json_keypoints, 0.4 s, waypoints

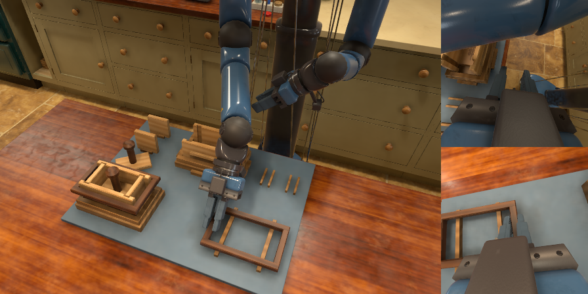R 775 -92 40, 70 -7 -71, -11 -99 0, 14. L 422 -52 150, -8 -74 -67, -99 10 0, 32. Base. Camera 1209 50 719, -70 -19 -69, -27 96 0
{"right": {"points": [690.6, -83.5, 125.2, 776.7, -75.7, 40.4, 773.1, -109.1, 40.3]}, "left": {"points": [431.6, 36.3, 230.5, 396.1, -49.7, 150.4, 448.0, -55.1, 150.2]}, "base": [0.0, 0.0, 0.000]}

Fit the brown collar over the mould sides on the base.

{"right": {"points": [674.2, -93.9, 181.9, 759.6, -92.7, 97.0, 757.5, -112.7, 96.9]}, "base": [0.0, -0.1, 0.000]}
